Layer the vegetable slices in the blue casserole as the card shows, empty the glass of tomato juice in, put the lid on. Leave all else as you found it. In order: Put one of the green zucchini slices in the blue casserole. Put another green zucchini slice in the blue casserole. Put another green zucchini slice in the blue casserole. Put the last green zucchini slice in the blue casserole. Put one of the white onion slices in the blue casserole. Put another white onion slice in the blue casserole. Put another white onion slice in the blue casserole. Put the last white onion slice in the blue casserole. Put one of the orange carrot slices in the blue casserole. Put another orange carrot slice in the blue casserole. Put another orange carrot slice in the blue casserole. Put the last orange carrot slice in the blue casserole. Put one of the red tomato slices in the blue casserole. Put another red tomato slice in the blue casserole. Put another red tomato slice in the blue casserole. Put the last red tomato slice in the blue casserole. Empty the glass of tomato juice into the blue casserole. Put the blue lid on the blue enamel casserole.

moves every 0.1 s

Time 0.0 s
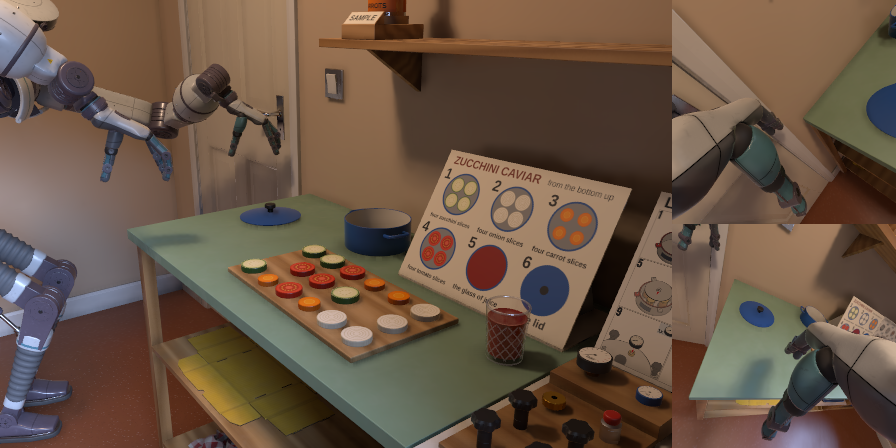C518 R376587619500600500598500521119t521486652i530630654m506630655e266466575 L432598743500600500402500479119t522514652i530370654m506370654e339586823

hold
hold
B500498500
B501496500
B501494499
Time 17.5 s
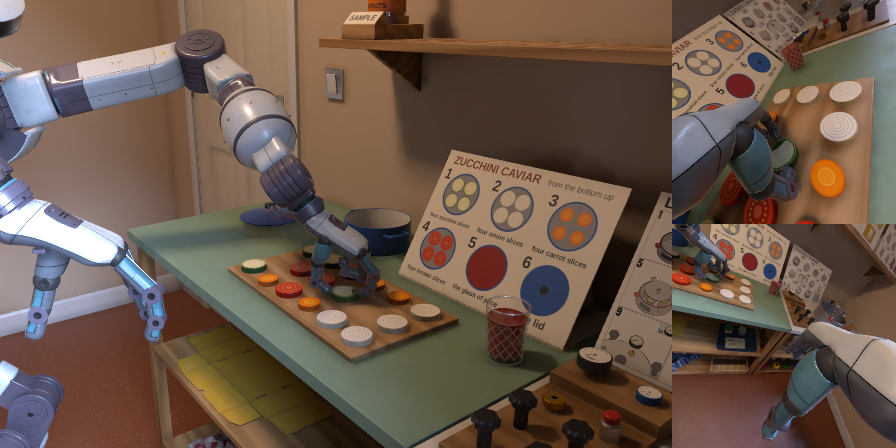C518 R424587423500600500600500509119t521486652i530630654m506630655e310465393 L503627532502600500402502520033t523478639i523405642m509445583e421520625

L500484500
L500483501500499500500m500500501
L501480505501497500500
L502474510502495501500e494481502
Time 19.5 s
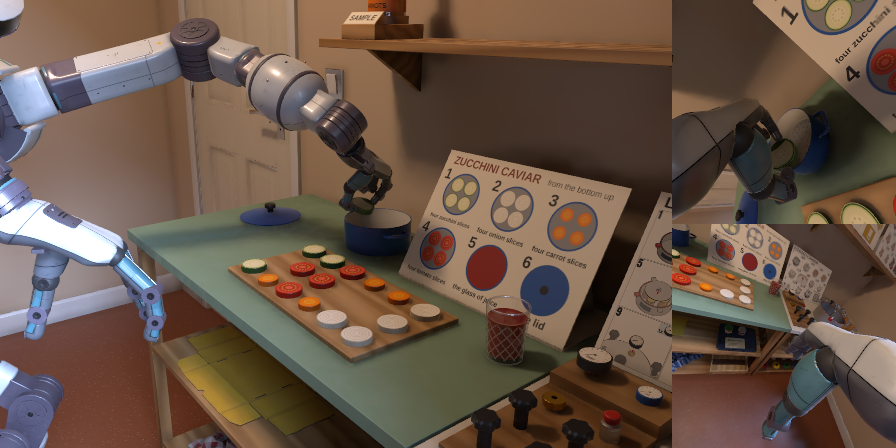C518 R424587422500600500600500509119t521486652i530630654m506630655e310465393 L515602601477592532429506430033t523478639i523405642m509445584e418516629

L509506545508483502500e509517488
L508508541508484501500e509518487
L505513530507488501500e508518487
L504516518505492501500
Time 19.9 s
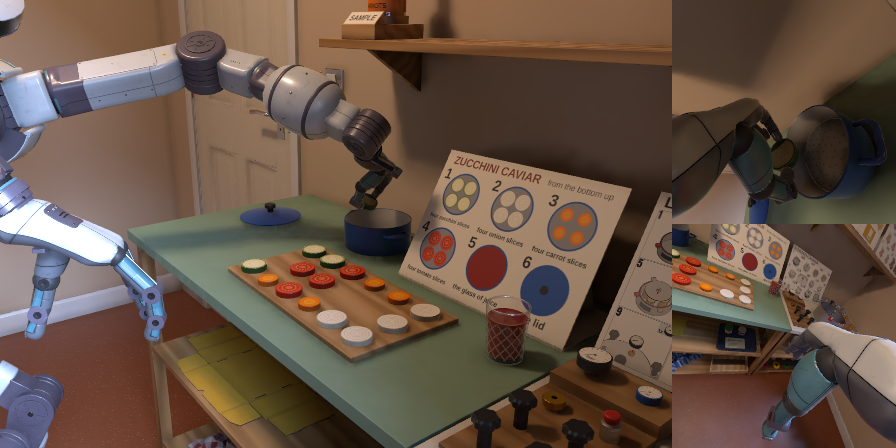C518 R424587422500600500600500509119t521486652i530630654m506630655e310465393 L518605618467588533446512416033t523478639i523405642m509445584e422523624

L502514508
L501506503
hold
hold
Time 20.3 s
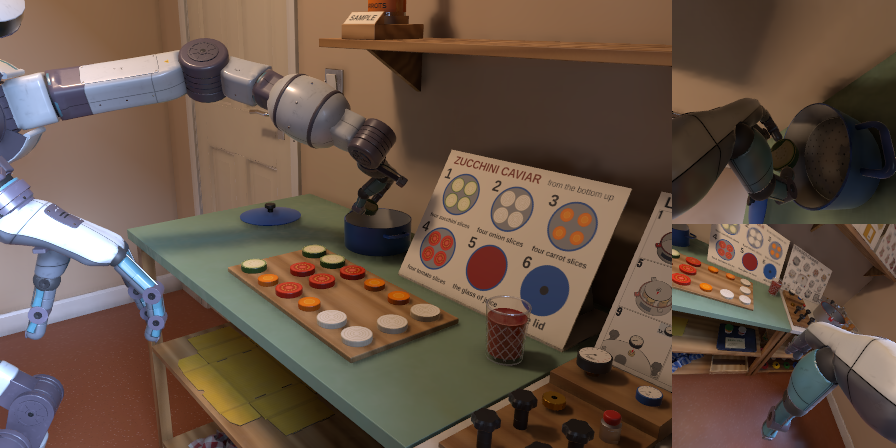C518 R424587423500600500600500509119t521486652i530630654m506630655e310465393 L518608620466587534449513415033t523478639i523405642m509445584e423526623

L500501500
L500501500
hold
hold
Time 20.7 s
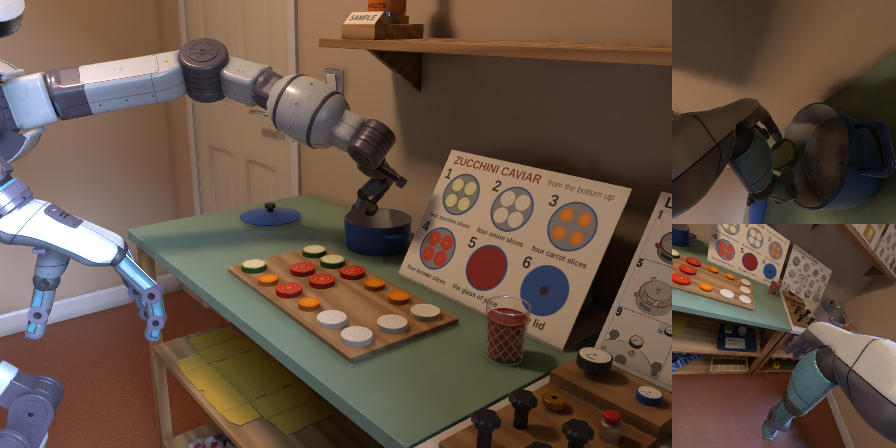C518 R424587423500600500600500509119t521486652i530630654m506630655e310465393 L518608620466587535449513415033t523478639i523405642m509445584e423526623

L499511502500500499500
L498523504
L498534504
L500535502e503519497
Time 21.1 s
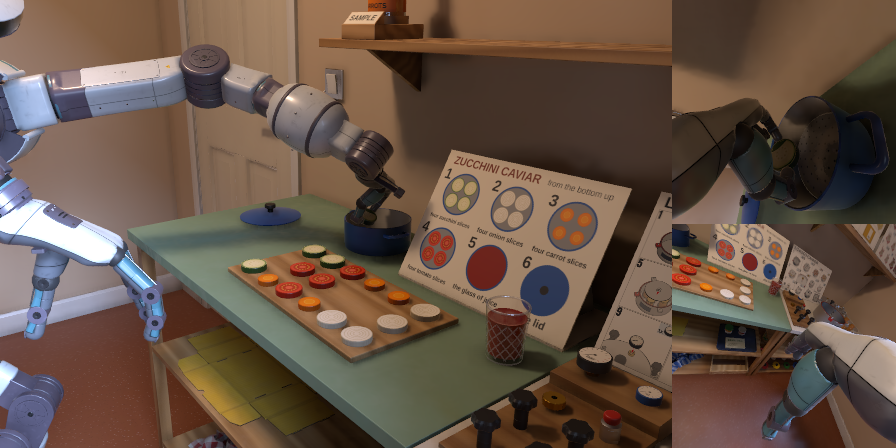C518 R424587423500600500600500509119t521486652i530630654m506630655e310465393 L518616621466588535449514415033t523478639i523405642m509445584e423531624

L498529501e503515497
L497518501e500512503
L497508501
hold
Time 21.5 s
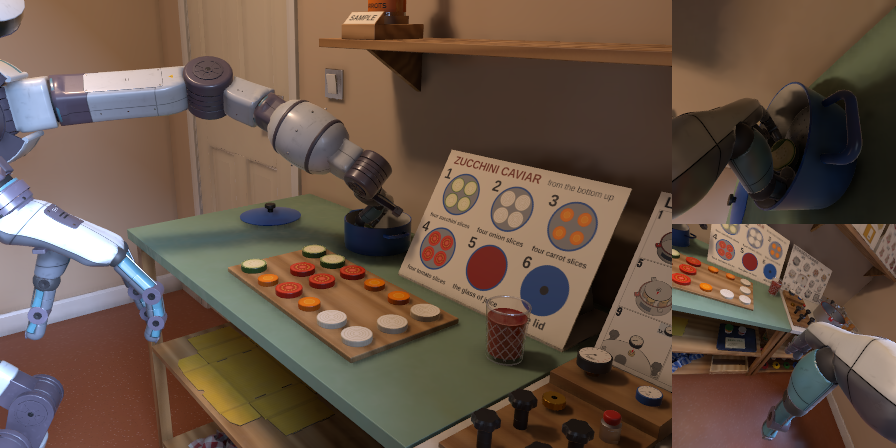C518 R424587422500600500600500509119t521486652i530630654m506630655e310465393 L517626621466588535449514415033t523478639i523405642m509445584e424536624

hold
hold
hold
L500498500t500500503i500500502m500501502
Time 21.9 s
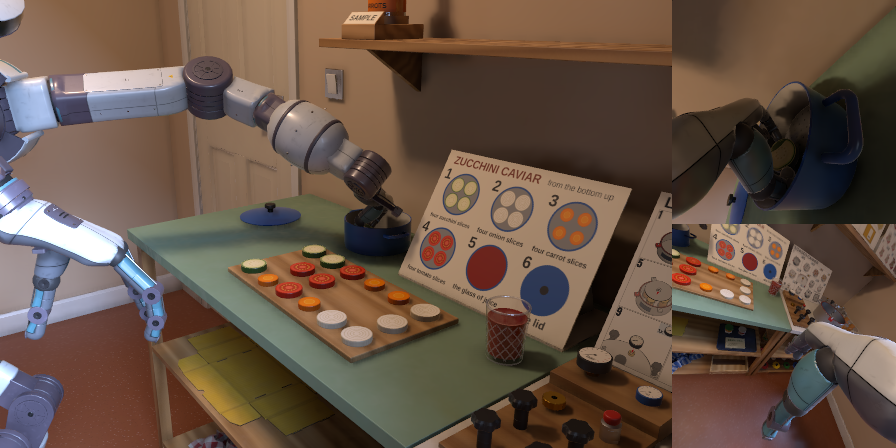C518 R424587423500600500600500509119t521486652i530630654m506630655e310465393 L517626621466588535449514415033t523478639i523405642m509445584e424536624

L500496500t499504508i499496506m500501506
L500495500t499505508i499494507m500500507
L500494500t499506506i499495505m500500507
L501492500
